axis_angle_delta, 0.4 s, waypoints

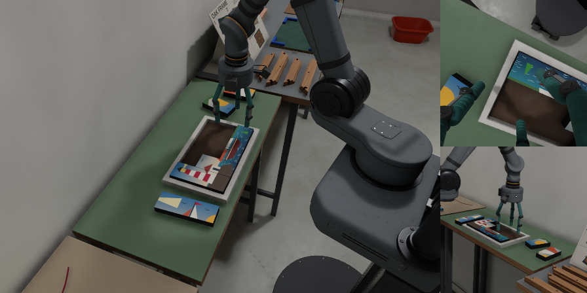R 513 -56 78, 0 1 -100, -99 12 0, 93. Base. Camera 57 612 756, 43 -56 -71, -80 -60 -1

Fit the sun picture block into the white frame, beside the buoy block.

position: 6.9 -5.3 0.0; rotation: -0.01 0.01 -1.00 47.5
base: 0.0 0.0 0.0
